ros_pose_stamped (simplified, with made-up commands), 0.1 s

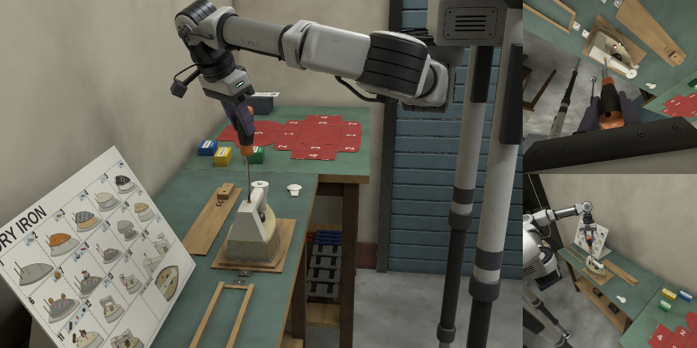R 597 135 1094, -27 -27 -92, 72 -70 0, 32. Base. Camera 361 1179 1399, 18 -92 -36, -98 -18 -3
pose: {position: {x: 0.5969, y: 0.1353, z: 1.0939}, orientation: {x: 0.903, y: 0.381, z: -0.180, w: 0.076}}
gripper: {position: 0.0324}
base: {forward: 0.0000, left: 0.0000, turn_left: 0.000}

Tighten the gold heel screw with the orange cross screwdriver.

pose: {position: {x: 0.5973, y: 0.1346, z: 1.0879}, orientation: {x: 0.934, y: 0.299, z: -0.186, w: 0.060}}
gripper: {position: 0.0225}
base: {forward: -0.0001, left: 0.0000, turn_left: 0.000}
